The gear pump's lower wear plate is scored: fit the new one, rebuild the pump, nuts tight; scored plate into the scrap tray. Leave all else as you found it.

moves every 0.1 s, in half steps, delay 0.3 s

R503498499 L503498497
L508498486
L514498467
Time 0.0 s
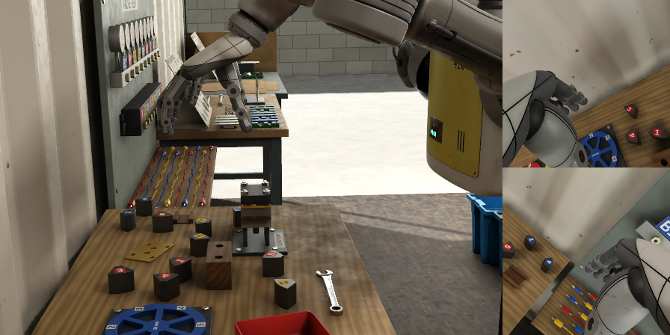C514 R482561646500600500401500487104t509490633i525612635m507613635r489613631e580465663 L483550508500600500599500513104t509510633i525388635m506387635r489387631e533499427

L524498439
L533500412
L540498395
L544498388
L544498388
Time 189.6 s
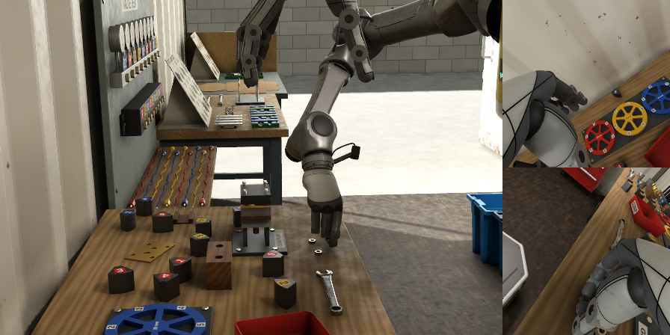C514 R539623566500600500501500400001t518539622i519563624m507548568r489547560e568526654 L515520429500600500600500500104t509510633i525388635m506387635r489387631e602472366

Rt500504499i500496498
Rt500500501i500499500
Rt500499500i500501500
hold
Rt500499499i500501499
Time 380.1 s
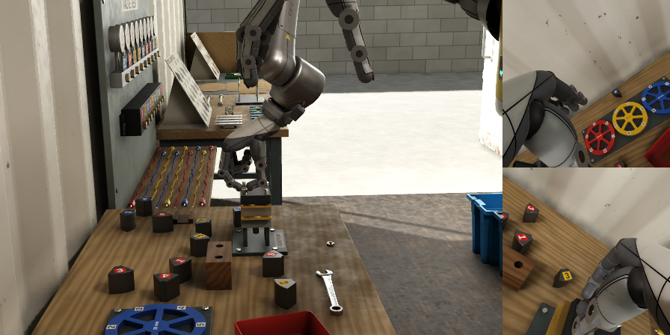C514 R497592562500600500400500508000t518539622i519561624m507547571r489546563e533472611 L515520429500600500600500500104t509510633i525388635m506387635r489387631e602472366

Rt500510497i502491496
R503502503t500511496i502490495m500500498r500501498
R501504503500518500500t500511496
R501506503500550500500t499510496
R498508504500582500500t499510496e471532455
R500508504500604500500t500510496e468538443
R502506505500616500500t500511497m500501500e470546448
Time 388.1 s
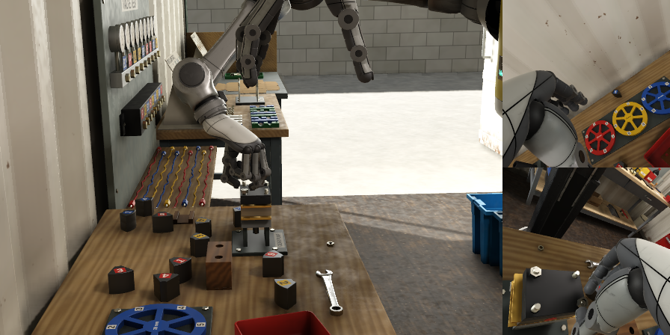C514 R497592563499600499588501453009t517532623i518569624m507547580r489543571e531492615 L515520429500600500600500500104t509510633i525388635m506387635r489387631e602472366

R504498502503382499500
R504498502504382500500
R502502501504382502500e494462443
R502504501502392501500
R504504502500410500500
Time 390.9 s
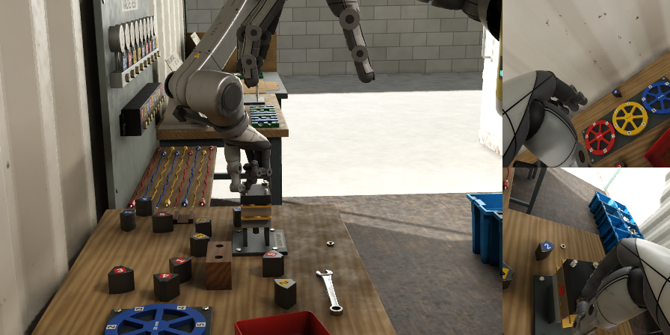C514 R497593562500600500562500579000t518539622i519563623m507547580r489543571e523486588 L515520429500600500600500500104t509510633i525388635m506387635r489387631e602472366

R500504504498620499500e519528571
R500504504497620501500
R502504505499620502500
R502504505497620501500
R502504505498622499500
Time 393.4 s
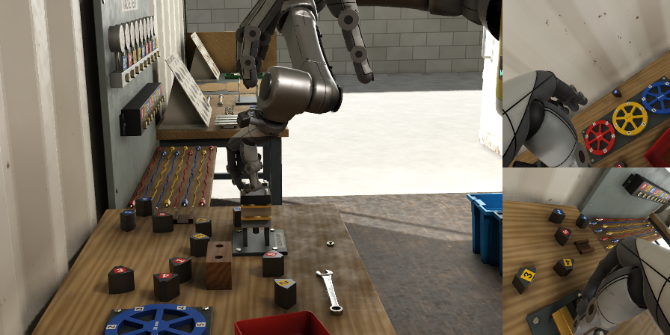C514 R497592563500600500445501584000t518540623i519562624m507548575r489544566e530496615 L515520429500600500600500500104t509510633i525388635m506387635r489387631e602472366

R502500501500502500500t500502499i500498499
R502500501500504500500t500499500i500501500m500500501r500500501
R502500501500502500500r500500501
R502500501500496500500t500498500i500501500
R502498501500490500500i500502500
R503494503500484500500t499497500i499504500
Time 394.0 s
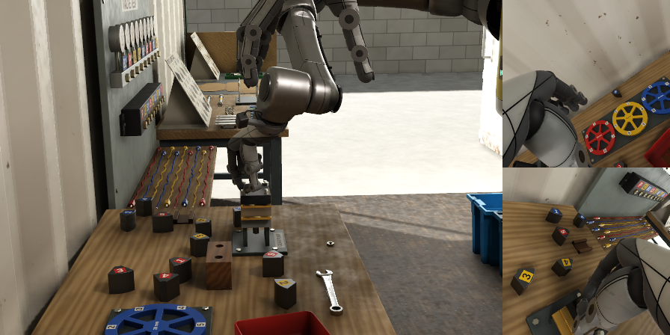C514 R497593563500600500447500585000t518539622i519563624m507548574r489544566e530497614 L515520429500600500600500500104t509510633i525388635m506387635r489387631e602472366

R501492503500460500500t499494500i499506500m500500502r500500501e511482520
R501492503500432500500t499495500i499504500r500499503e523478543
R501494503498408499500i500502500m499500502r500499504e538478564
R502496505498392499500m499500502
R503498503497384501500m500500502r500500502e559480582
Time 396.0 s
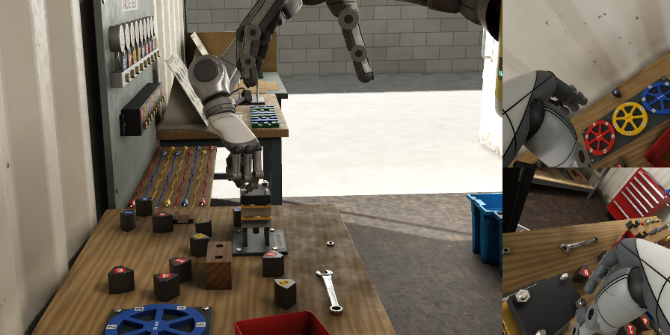C514 R497592563499600499567500426010t517532622i518569624m507547580r489543571e532492618 L515520429500600500600500500104t509510633i525388635m506387635r489387631e602472366

R503496499503382499500
R502498501502384501500
R502500501502384501500
R504502502502386501500
R504504502503396499500
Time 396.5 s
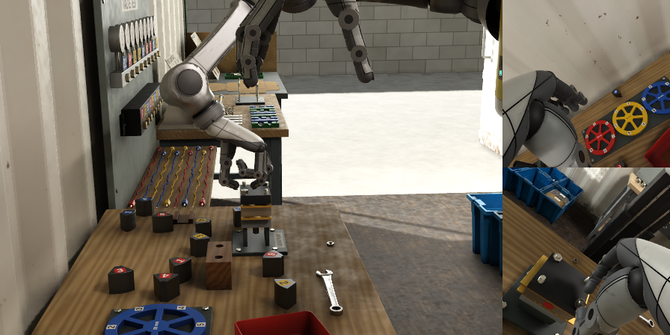C514 R497591562500600499599500512010t517532622i518569624m507547580r489543571e525493601 L515520429500600500600500500104t509510633i525388635m506387635r489387631e602471366

R502504501502414501500e497474462
R502502501502450501500
R502498501502482501500
hold
hold
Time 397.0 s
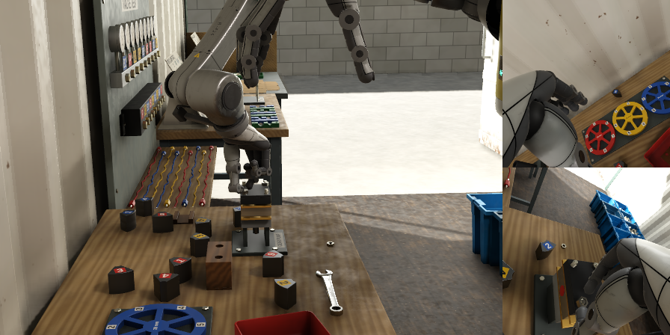C514 R497593562500600499549501587010t517532622i518569624m507547580r489543571e523485589 L515520429500600500600500500104t509510633i525388635m506387635r489387631e602472366

R504500502500502500500t500502500i500498500
R506500502500506500500t501505500i500495500
R503500503500508500500t501505500
R501500503500508500500t501505500i501495500
R501500503500510500500t501505500i501495500
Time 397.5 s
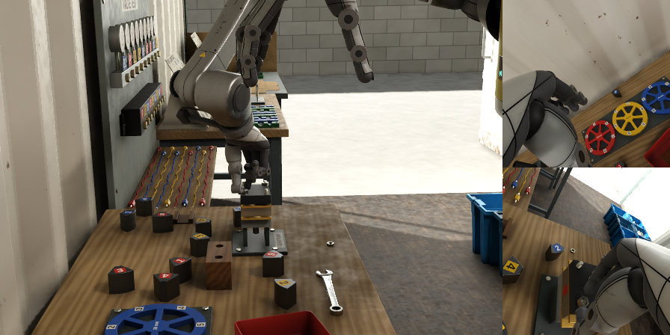C514 R497593562500600500542500591008t517533622i518568624m507547580r489543571e523484588 L515520429500600500600500500104t509510633i525388635m506387635r489387631e602472366

R504500502499518502500t501505500i501495500
R504502502499540502500t500502499i500498499
R501502503500566500500t500505498i500495497m500500498r500500498
R501504503498592499500m500500497r500500497
R501502503498608499500t501506498i501495498m500500496r500500497e504542541
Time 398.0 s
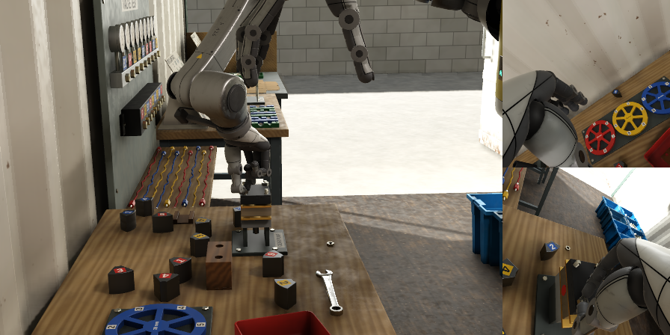C514 R497593562500600500551500586000t518539623i519563625m507547580r489543571e523486588 L515520429500600500600500500104t509510633i525388635m506387635r489387631e602472366

R501502503500614500500m500500497r500501497
R501502503500616500500
R503502503497616501500
R502502505497616501500
R502504505497616501500e538504588
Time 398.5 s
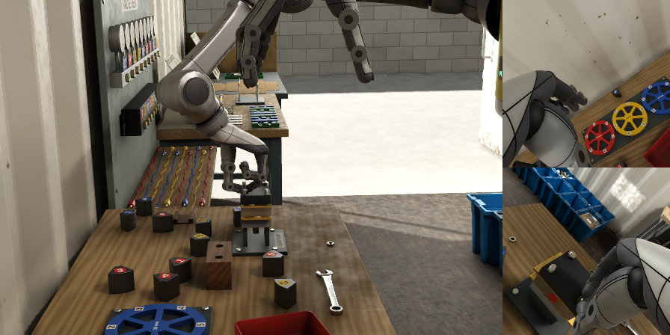C514 R497593562500600501599500512000t518539622i519562623m507547576r489544567e525495602 L515520429500600500600500500104t509510633i525388635m506387635r489387631e602472366

R502504505497616501500
R503502503498616499500
R503502503498616499500
R505504504497616501500
R505504504499616502500
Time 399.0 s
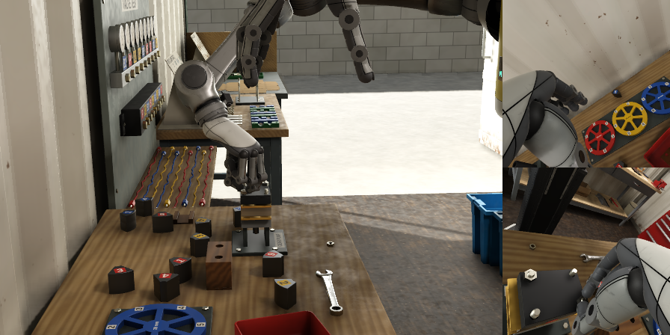C514 R496593562500600501568501427000t518539622i519562623m507547576r489544567e533495620 L515520429500600500600500500104t509510633i525388635m506387635r489387631e602472366

R505504504499616502500
R506502502497616501500
R504502500497616501500
R503502499499616502500e484476476
R503502499501616503500e485518489
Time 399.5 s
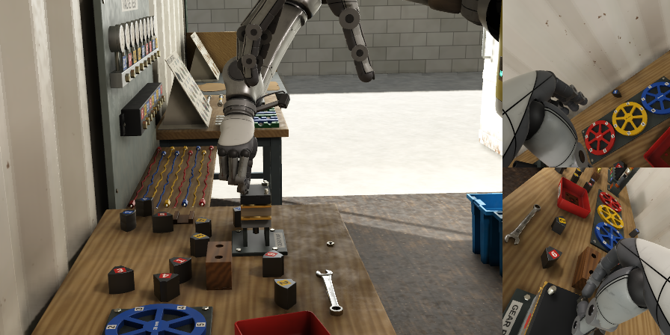C514 R496593563501600501471501404000t518539622i519562623m507547576r489544567e546489637 L515520429500600500600500500104t509510633i525388635m506387635r489387631e602472366

R506504502502616501500t501508498m500500499e483558495
R507506503503616499500
R506506502503616499500i500497499
R504504500504616500500e441536420
R504504500504612502500e444528417
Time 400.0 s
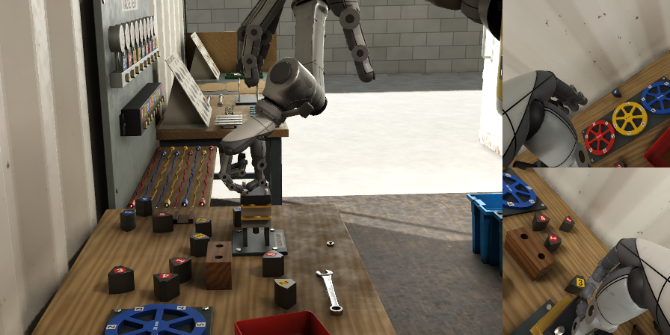C514 R497593563500600499403500478000t518538622i520561623m507547575r489544567e544487635 L515520429500600500600500500104t509510633i525388635m506387635r489387631e602472366

R504502500502602501500
R504502500503584499500e466518442
R504500502503550499500
R504502502
R504502502502504501500i501495498
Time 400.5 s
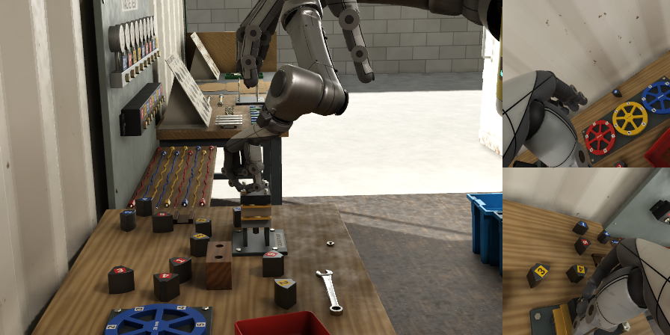C514 R497593563500600499434501575000t518539622i519562624m507547575r489544567e531496616 L515520429500600500600500500104t509510633i525388635m506387635r489387631e602472366

hold
hold
R502502501500502500500t501505498m500500499r500500499
R502502501500504500500t500502499i500498499m500500499
Rt500499500i500501500m500500501r500500501
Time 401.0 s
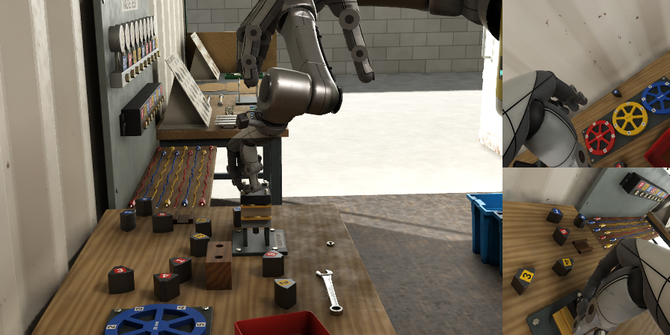C514 R497593563500600500446500584000t518539622i519562624m507547575r489544567e530497614 L515520429500600500600500500104t509510633i525388635m506387635r489387631e602472366

R502500501500496500500m500500501r500500501
R502498501500490500500t500499500i500502500
R503496503500482500500t500498500
R503492503498458499500t499496500i499503500
R503492503498430499500t499495500i499505500m500500502r500500502e525478543
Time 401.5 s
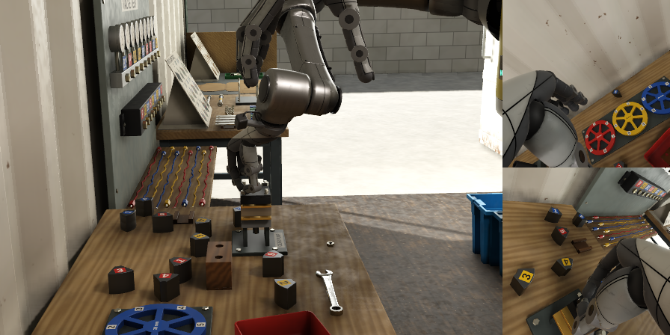C514 R497593563500600500446500584000t518539622i519563624m507547575r489544567e530497614 L515520429500600500600500500104t509510633i525388635m506387635r489387631e602472366

R501494503500406500500r500499503e536472563
R501496503500390500500m500499503r500499503
R501498503497382501500t500499500m500500502r500499502e560482582
R502500505497380501500m500500502
R503498503497380501500m500500502r500500501e552474557
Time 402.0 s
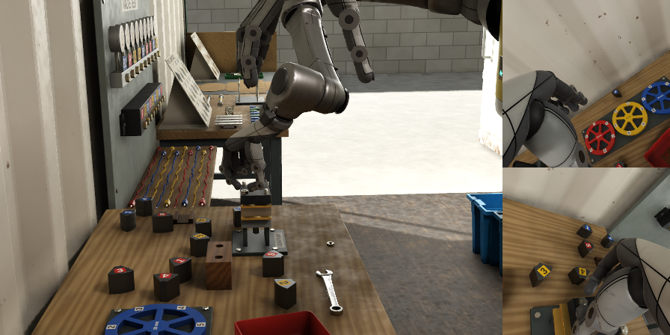C514 R497592563501600500414500551007t517534622i518568624m507547576r489544569e535493622 L515520429500600500600500500104t509510633i525388635m506387635r489387631e602472366

R501496503498382499500
R501498503498380499500
R500498500496380498500
R500496500496382498500
R500496500498382499500e460500452
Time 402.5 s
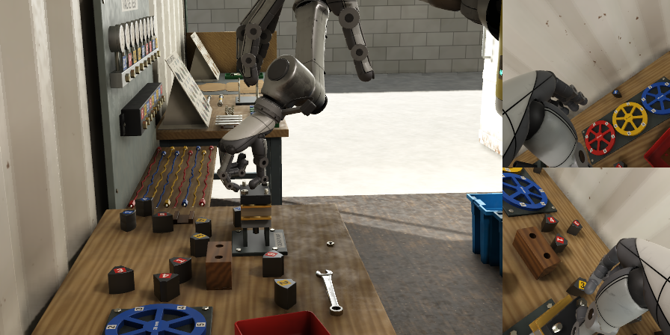C514 R497592563500600502414501449008t517533622i518569624m507546580r489543571e547486638 L515520429500600500600500500104t509510633i525388635m506387635r489387631e602471366

R500496500498380499500e457528453
R502498501501382498500e450544444
R503500503501382498500e445548431
R502498501501382498500e445542420
R503498499501382498500
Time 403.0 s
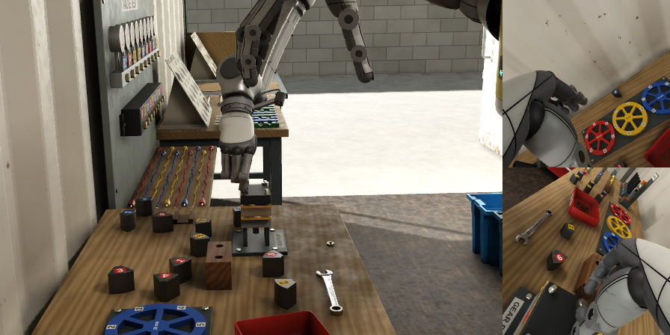C514 R497592562499600500515500401009t517533622i518569624m507546580r489543571e539487628 L515520429500600500600500500104t509510633i525388635m506387635r489387631e602472366

R503498499503382499500
R503496499503380499500
R503496499503380499500
R504498500503382499500
R504498500504382500500e482490429
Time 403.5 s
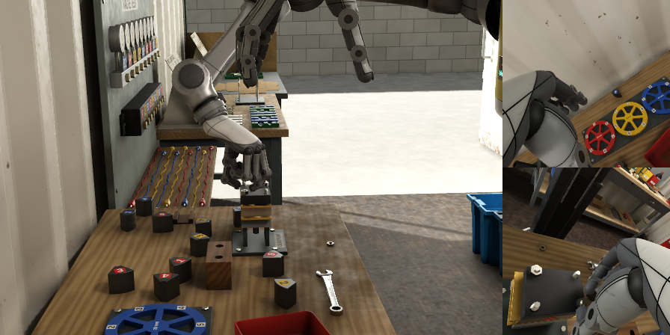C514 R497592562499600499589500455009t517533622i518569624m507546580r489543571e529493612 L515520429500600500600500500104t509510633i525388635m506387635r489387631e602472366

R504500502504380502500
R501502503502382501500
R502504501502396501500
R502504501502414501500
R502502501502448501500
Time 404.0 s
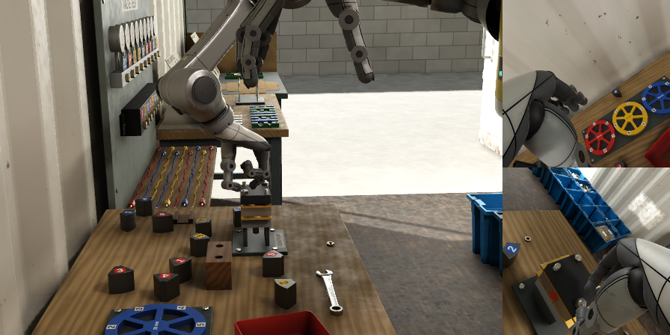C514 R497592562500600499575501566009t517533622i518569624m507546580r489543571e523488592 L515520429500600500600500500104t509510633i525388635m506387635r489387631e602472366

hold
hold
R501498503500502500500t500501500i500498500
R504498502500506500500t501504500i501495500
R504498502500508500500
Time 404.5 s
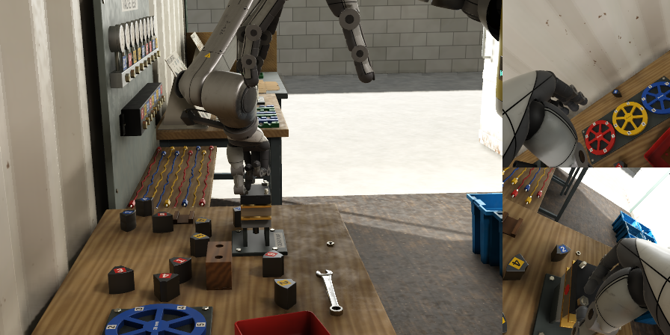C514 R497593562500600500533500594009t517533622i518569624m507546580r489543571e523484588 L515520429500600500600500500104t509510633i525388635m506387635r489387631e602472366

R504498502500508500500t501504500i501495500
R501500503500510500500t501504500i500495500
R501500503500518500500t501504500i500495500
R502502501500542500500t501504500i499500500e497520501
R502502501500568500500t500503499i501496498
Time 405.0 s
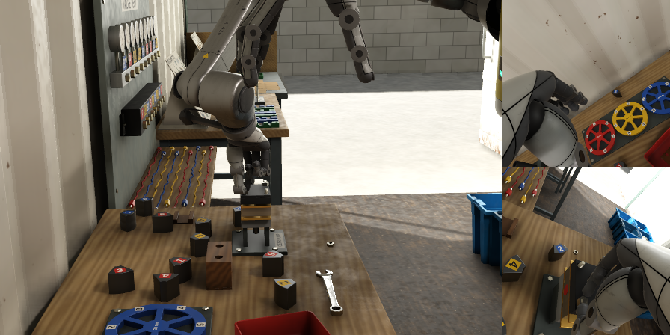C514 R497593562500600500538500593002t517537622i519564624m507546580r489543571e523485588 L515520429500600500600500500104t509510633i525388635m506387635r489387631e602472366

R501504503500592500500t500504498i501495497m500501498r500500498
R501504503497610501500t500504498i501493497m500500497r500500497
R501502503497616501500t500505499i501494498m500500497r500500497
R501502503498618499500t500505499m500500497r500501498e513536560
R500502504498618499500
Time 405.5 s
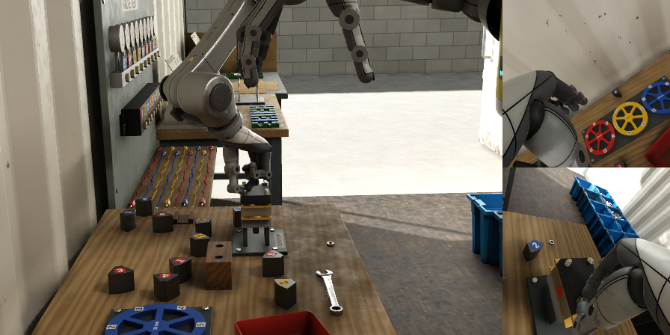C514 R497593562500600501582500558000t518539622i519562623m507547579r489543570e523493594 L515520429500600500600500500104t509510633i525388635m506387635r489387631e602472366

R500504504500618500500
R500504504499618502500
R502504505497618501500
R502504505497618501500e553494595
R502504505497618501500
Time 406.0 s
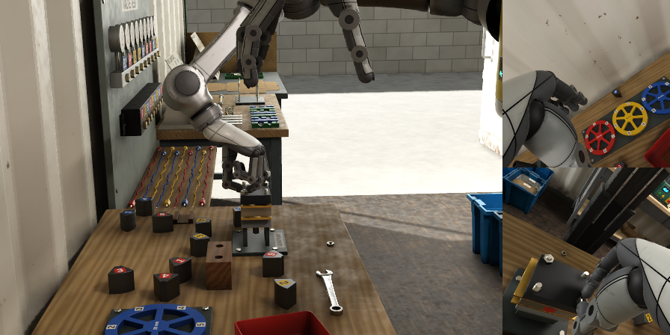C514 R497593562500600501594500467000t518539622i519562624m507547575r489544567e528497609 L515520429500600500600500500104t509510633i525388635m506387635r489387631e602472366

R502504505497618501500
R505504504497618501500
R505504504497618501500
R505504504497618501500
R506504502497618501500
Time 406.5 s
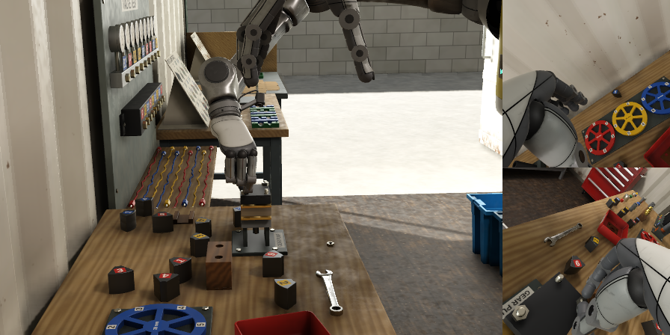C514 R496593562500600501517501402000t518539622i519562624m507547575r489544567e541494632 L515520429500600500600500500104t509510633i525388635m506387635r489387631e602471366

R504502500499618502500e483460469
R503502499499618502500e481502479
R506504502502618501500e482550492
R507504503503618499500t501508498i500498499r500500499
R507504503503618499500
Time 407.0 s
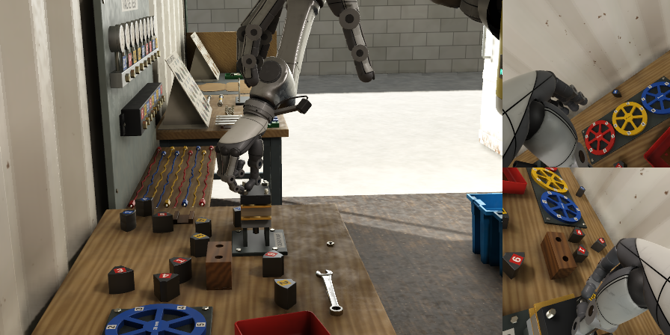C514 R496593563500600499422499437000t517537622i520560623m507547575r489544567e545482635 L515520429500600500600500500104t509510633i525388635m506387635r489387631e602472366

R506504501503616499500e442534421
R504502500503614499500
R504502500503604499500e453522421
R504500500504586502500
R504500500504550502500
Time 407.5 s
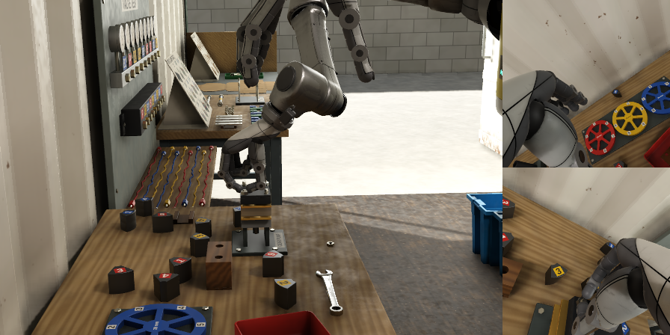C514 R497593563500600499412501547000t518538622i519561623m507547575r489544566e534493622 L515520429500600500600500500104t509510633i525388635m506387635r489387631e602472366

Ri501495498m500500499
R502500501500504500500
Rt500507497i501493497m500500498r500500498
hold
Rt501506498i501494498
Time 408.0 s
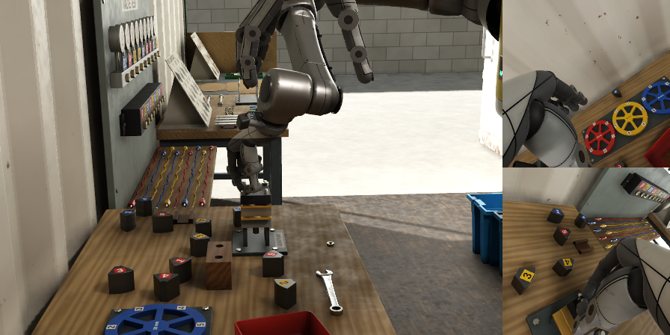C514 R497593563500600500446500584000t518539622i519562624m507547575r489544566e530496614 L515520429500600500600500500104t509510633i525388635m506387635r489387631e602472366

R502500501500502500500t500502499i500498499m500500501r500500501
R502500501500504500500t500499500i500501500
R502500501500502500500
R502500501500496500500t500498500i500501500r500500501
R502498501500490500500i500502500
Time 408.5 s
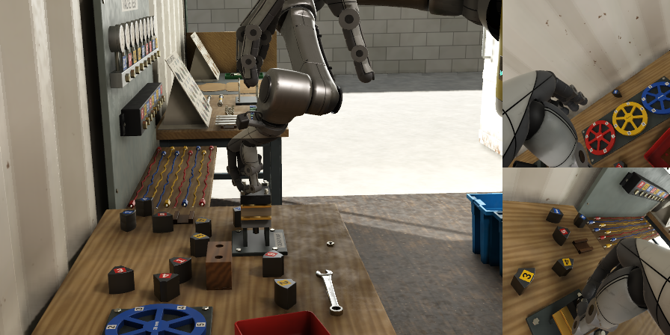C514 R497593563500600500447500585000t518539622i519562624m507547573r489544565e530496614 L515520429500600500600500500104t509510633i525388635m506387635r489387631e602472366

R503494503500482500500t500497500i500504500
R503492503500460500500t499495500i499506500m500500502r500500502e511484520
R501492503500432500500m500500504r500499503e522478540
R500494504498408499500i499502500m499500504r500499503e538480564
R502498505498392499500m499500503r500500503
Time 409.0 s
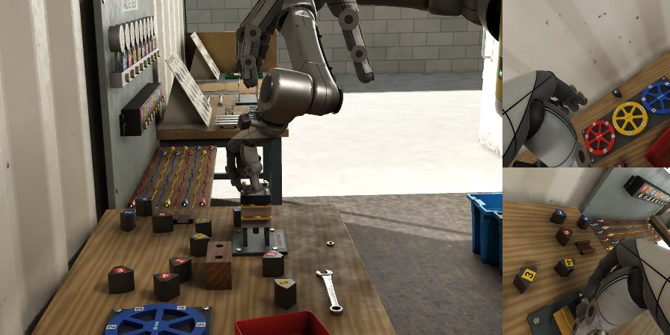C514 R497593563500600500442500581003t517537622i519565624m507547574r489544566e530495615 L515520429500600500600500500104t509510633i525388635m506387635r489387631e602472366

R503498503497386501500m500500502r500500502e558480584
R503498503497384501500m500500502
R501498503497382501500e553478560
R501498503498382499500
R501498503498384499500
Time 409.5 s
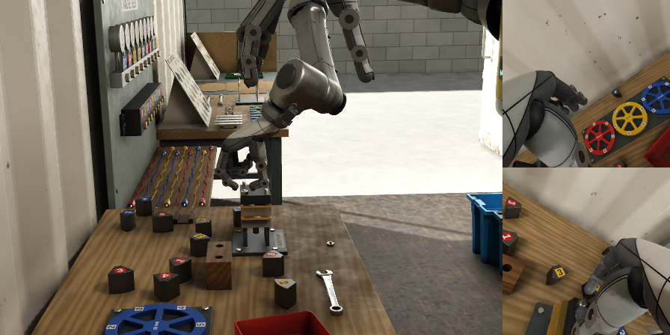C514 R497592563500600501400500502009t517532622i518569624m507547579r489544571e543489633 L515520429500600500600500500104t509510633i525388635m506387635r489387631e602471366

R499498502496384498500
R500498500496382498500
R502496501498384499500e464504458
R502496501498384499500
R502498501499384497500e454542450
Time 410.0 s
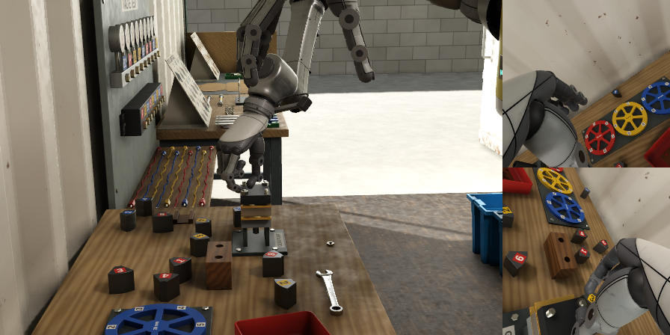C514 R497592563500600501440501420009t517532622i518569624m507547580r489543571e547484638 L515520429500600500600500500104t509510633i525388635m506387635r489387631e602472366

R502498501501384498500
R503500503503384499500
R503498499501384498500
R502498496501384498500e452534410
R503496497503384499500
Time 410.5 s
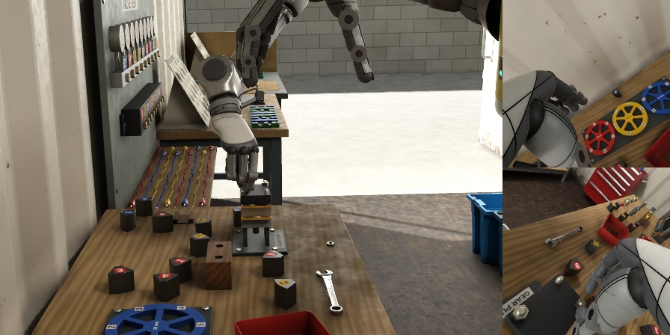C514 R497592563499600500550500413009t517532622i518569624m507547580r489543571e534490622 L515520429500600500600500500104t509510633i525388635m506387635r489387631e602472366

R504498500503384499500
R503498499503384499500
R502498501504384500500
R504500502504382500500
R504502502502386501500
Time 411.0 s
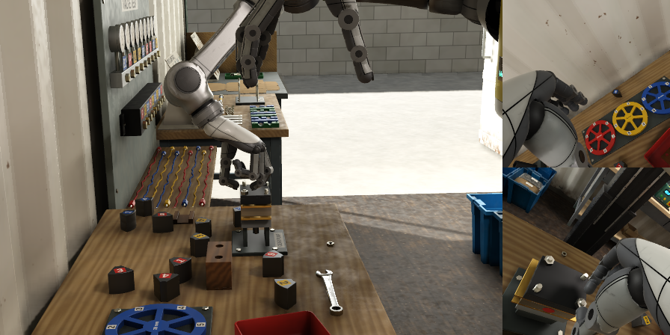C514 R497592562500600498600500499009t517532622i518569624m507547580r489543571e525493601 L515520429500600500600500500104t509510633i525388635m506387635r489387631e602472366

R504504502502398501500e494466447
R504504502502416501500
R502500501502448501500
hold
hold
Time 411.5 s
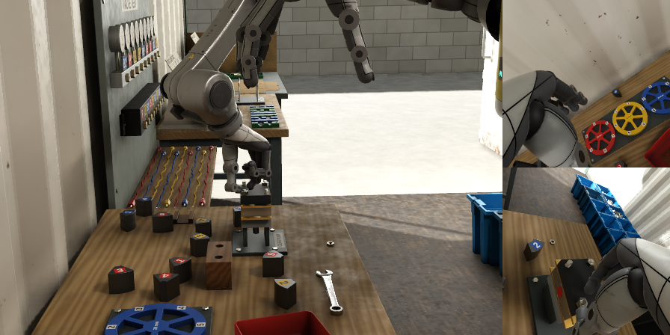C514 R497593562500600499562501578009t517532622i518569624m507547580r489543571e523486589 L515520429500600500600500500104t509510633i525388635m506387635r489387631e602472366

hold
R504498502500502500500t500503500i500497500
R504498502t501505500i501495500
R504498502500504500500
Rt501505500i501495500
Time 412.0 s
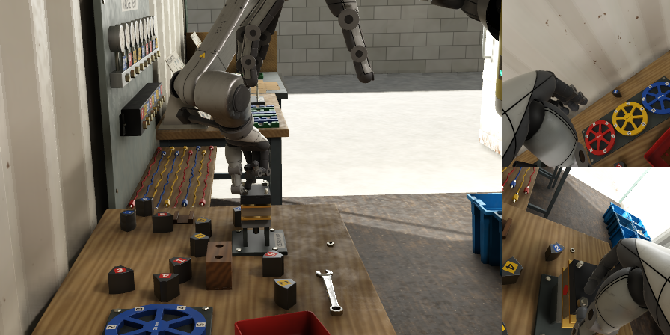C514 R497593562500600500543500590009t517532622i518569624m507547580r489543571e523484587 L515520429500600500600500500104t509510633i525388635m506387635r489387631e602472366

R501498503500504500500t501505500i500495500
R501498503500506500500t501505500i500495500
R501500503500508500500t500501500i500495500
R503500503500514500500t501504498i501495497
R504502502498532499500t501513495i502487493m500500497r500500498
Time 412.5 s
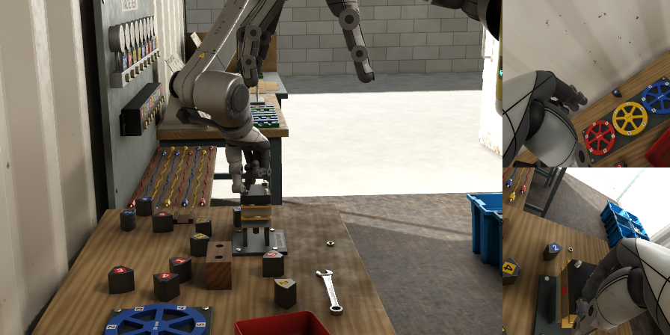C514 R497593562500600500545500589000t518539622i519563624m507547580r489543571e523484587 L515520429500600500600500500104t509510633i525388635m506387635r489387631e602472366

R502502501498556499500t502521490i504481487r500500497
R501502503500580500500t503523489i505479487m500500496r500500497
R501504503500598500500t503524489m500500497r500500497
R501504503499612502500t503524489m500500497r500500497e507542551
R501504503499618502500t503524489m500500497r500500497
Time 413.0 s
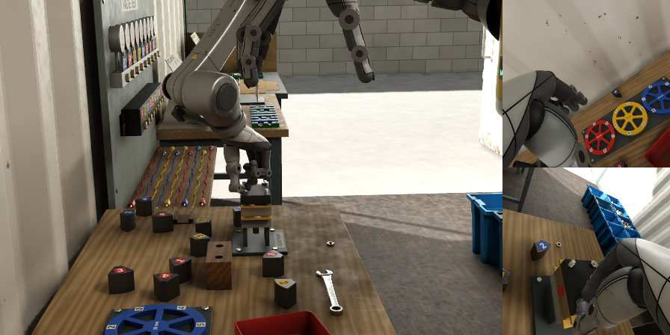C514 R497593562501600500571500570000t518539623i519562624m507547577r489543569e523489591 L515520429500600500600500500104t509510633i525388635m506387635r489387631e602472366

R501506503500620500500t503523489m500500497r500501497
R500506504500622500500t503523489m500500497r500501497
R500506504499624502500t503523489m500500497r500501497e539504593
R502506505499624502500t503523489m500500497r500501497
R502506505498622499500t503524489m500501497
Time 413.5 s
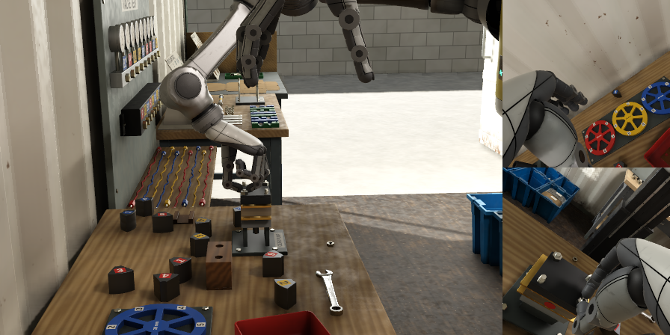C514 R497593562500600500599500487000t518539623i519562624m507547573r489544565e526495604 L515520429500600500600500500104t509510633i525388635m506387635r489387631e602471366

R502506505498622499500t503524489r500501499
R502506505498622499500t503524489m500501499r500501499
R503506503500622500500t503524489
R503506503500622500500t503524489
R503506503497618501500t503524489
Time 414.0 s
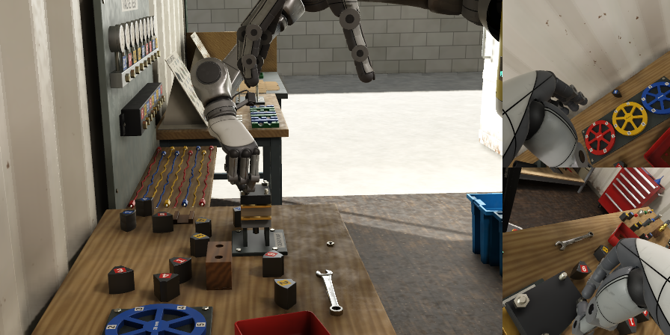C514 R496593562500600500532500405000t518539623i519561624m507548568r489545561e539493629 L515520429500600500600500500104t509510633i525388635m506387635r489387631e602472366

R503506503497596501500t503524489
R504506502500572500500t503524489
R504506502500562500500t503524489e488494486
R504506502500558500500t503524489e492514494
R504506502500558500500t503524489e492526499
